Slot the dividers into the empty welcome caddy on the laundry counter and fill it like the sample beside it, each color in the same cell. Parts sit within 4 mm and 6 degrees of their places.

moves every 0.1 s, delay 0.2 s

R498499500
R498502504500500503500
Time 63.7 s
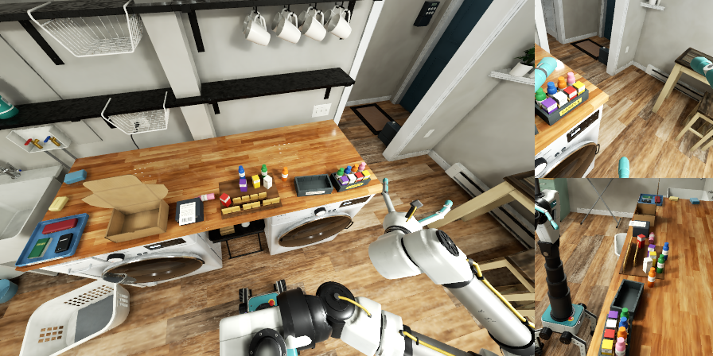C554 R612628320565539566559529425175t500404700i583548700m417548700e625622212

R497506510500499507500
R497510516500498512500
R496513520500497515500
R495514522500497516500
R494514522500497516500
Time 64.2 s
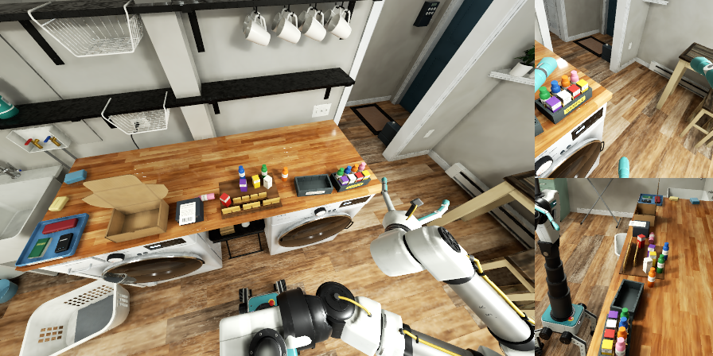C554 R611631322561543566558533425175t500404700i583548700m417548700e627624215

R494511518499498513500
hold
R496502506
hold
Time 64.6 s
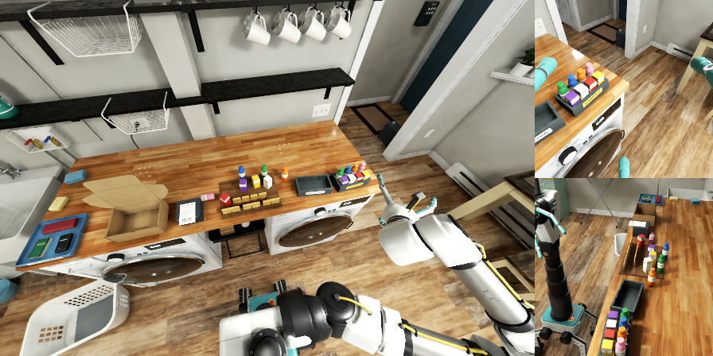C554 R610636329552553568554542427175t500404700i583548700m417548700e629627220

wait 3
R498499500
R497498500
R496497500
hold
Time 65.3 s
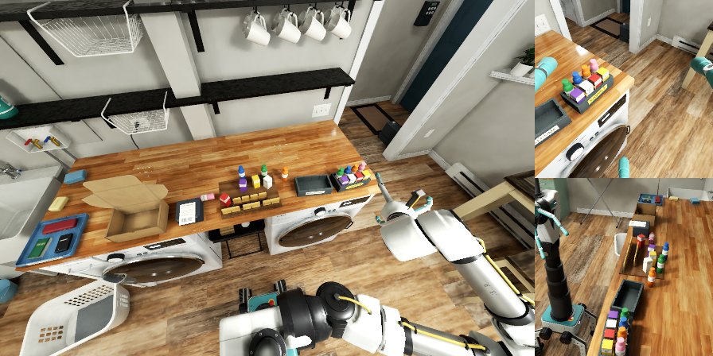C554 R609636329550554568553543427175t500404700i583548700m417548700e629627220

hold
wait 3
R498500501500500501500
R497501503500499502500
R497503506500499505500e505512505
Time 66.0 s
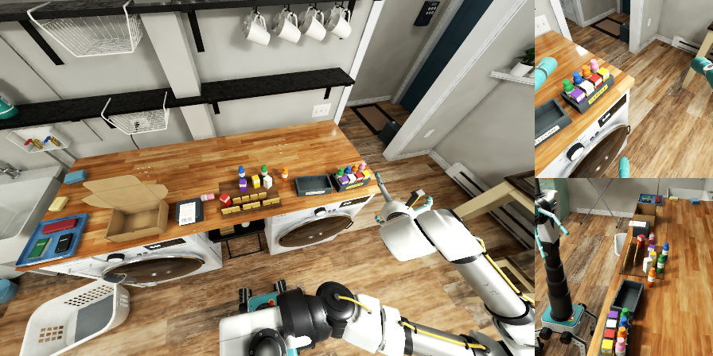C554 R609636330550554568553543427175t500404700i583548700m417548700e630626221

R495505509500499507500e507514510
R494508513499499509500e510516515
R492511517499498511500e510518520
R490513521498498513500e511518524
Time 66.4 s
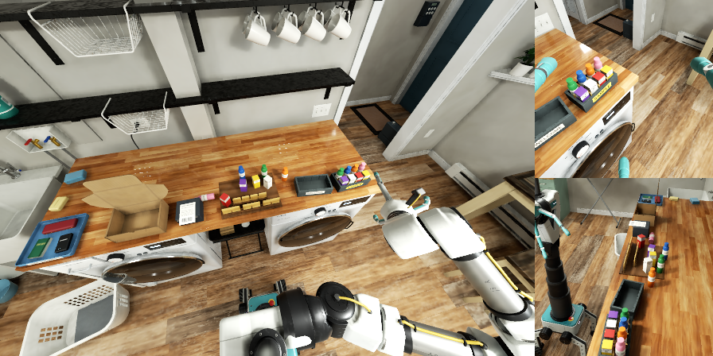C554 R608638332546557568551546427175t500404700i583548700m417548700e631629224

R488515524498497516500e511523530
R485517527497497518500e511524535
R481519531496496519500e511526539
R477521534494496520500e509524545
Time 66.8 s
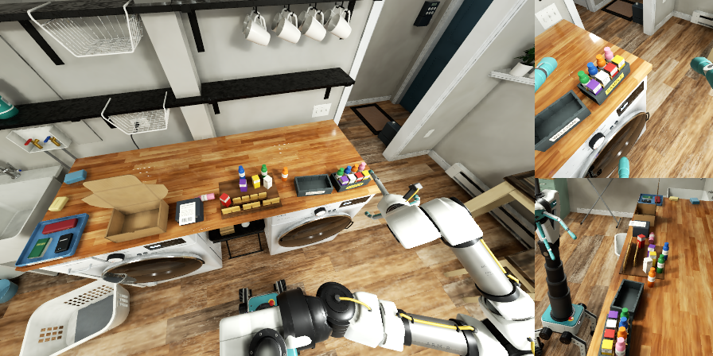C554 R604644339533566568545553428175t500404700i583548700m417548700e635635233

R471522537493495521500e507524549
R466523539492495521500e504523554
R460523541491495521500e501522557
R454524541489494521500e497519561
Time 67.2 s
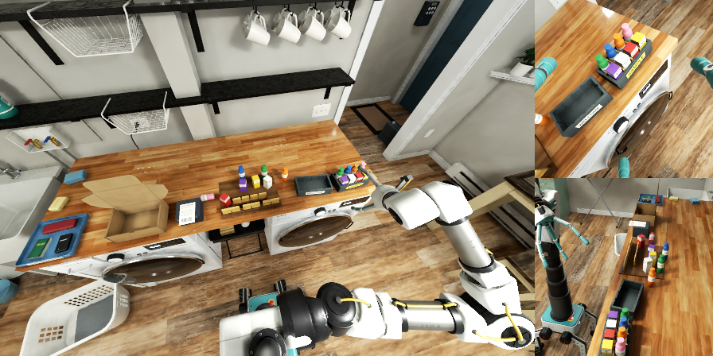C554 R596651349516575565537556426175t500404700i583548700m417548700e637643249

R448524542487494520500
R441523542486493519500
R435522540485493517500e481512569
R429521538484493515500
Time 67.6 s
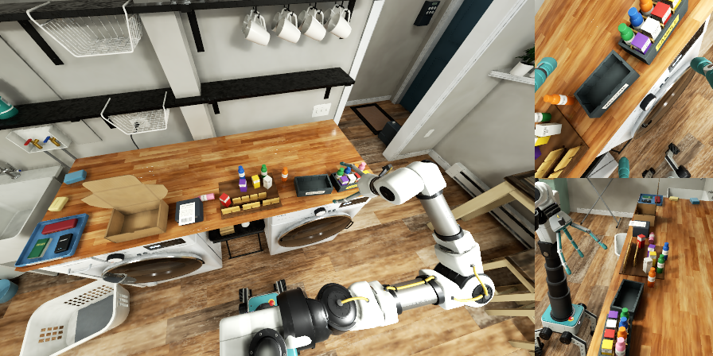C554 R580659361495583555530554421175t500404700i583548700m417548700e635648271

R424520535483493513500
R420519531482493511500
R416517527482494508500
R414516523482494505500
